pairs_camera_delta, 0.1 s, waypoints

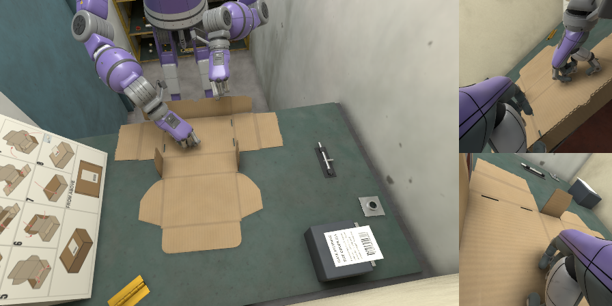R -150 -36 847, 2 53 85, 86 42 -28, 24, tips 15 20 105, 17 73 106, 6 44 72, -10 41 64. L -34 -197 836, 10 64 76, 2 -77 64, 27, tips 17 -18 107, 16 -77 108, 6 -44 75, -10 -41 66. Base. Camera 1557, -3 -53 -85

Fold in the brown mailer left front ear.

R: position x=-2 y=+4 z=+11 rotation rx=+0.7 ry=-0.6 rz=+0.6 grip=+3 thumb thumb_x=+1 thumb_y=-1 thumb_z=+1 index index_x=-1 index_y=+2 index_z=+2 middle middle_x=+0 middle_y=+0 middle_z=-1 ring ring_x=+0 ring_y=+0 ring_z=+0 | L: position x=+72 y=-54 z=+56 rotation rx=-5.1 ry=+14.7 rz=+3.7 grip=+1 thumb thumb_x=+0 thumb_y=+1 thumb_z=+0 index index_x=+0 index_y=+1 index_z=+0 middle middle_x=-1 middle_y=+0 middle_z=+0 ring ring_x=+0 ring_y=+0 ring_z=+0 | base forward=+0 left=+0 turn_left=+0.0
